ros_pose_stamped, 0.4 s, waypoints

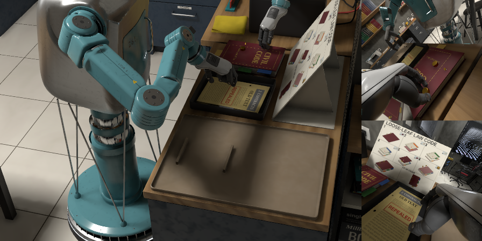R 436 -21 103, 2 33 -94, 100 -6 0, 37, tips 15 11 124, 15 82 126, 6 43 74. L 517 325 47, -1 1 -100, 26 96 1, 16, tips 17 -32 124, 24 -63 125, 6 -61 124. Base. Camera 806 -1446 1143, -27 73 -63, 95 30 -5
right_pose: {position: {x: 0.4359, y: -0.0209, z: 0.1025}, orientation: {x: -0.717, y: -0.677, z: -0.122, w: 0.114}}
right_gripper: {position: 0.0367}
right_thumb: {thumb_x: 0.0154, thumb_y: 0.0111, thumb_z: 0.1244}
right_index: {index_x: 0.0154, index_y: 0.0821, index_z: 0.1256}
right_middle: {middle_x: 0.0064, middle_y: 0.0435, middle_z: 0.0741}
left_pose: {position: {x: 0.5165, y: 0.3245, z: 0.0469}, orientation: {x: -0.132, y: -0.991, z: -0.005, w: 0.004}}
left_gripper: {position: 0.0157}
left_thumb: {thumb_x: 0.0168, thumb_y: -0.0316, thumb_z: 0.1239}
left_index: {index_x: 0.0245, index_y: -0.0633, index_z: 0.1253}
left_middle: {middle_x: 0.0057, middle_y: -0.0613, middle_z: 0.1244}
base: {forward: 0.0000, left: 0.0000, turn_left: 0.000}

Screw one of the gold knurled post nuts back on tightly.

right_pose: {position: {x: 0.4361, y: -0.0210, z: 0.1031}, orientation: {x: -0.717, y: -0.677, z: -0.122, w: 0.113}}
right_gripper: {position: 0.0365}
right_thumb: {thumb_x: 0.0159, thumb_y: 0.0110, thumb_z: 0.1244}
right_index: {index_x: 0.0155, index_y: 0.0826, index_z: 0.1259}
right_middle: {middle_x: 0.0063, middle_y: 0.0436, middle_z: 0.0738}
left_pose: {position: {x: 0.5143, y: 0.3253, z: 0.0466}, orientation: {x: 0.281, y: -0.960, z: -0.003, w: 0.002}}
left_gripper: {position: 0.0094}
left_thumb: {thumb_x: 0.0159, thumb_y: -0.0381, thumb_z: 0.1221}
left_index: {index_x: 0.0233, index_y: -0.0597, index_z: 0.1243}
left_middle: {middle_x: 0.0059, middle_y: -0.0597, middle_z: 0.1237}
base: {forward: -0.0001, left: 0.0000, turn_left: 0.000}
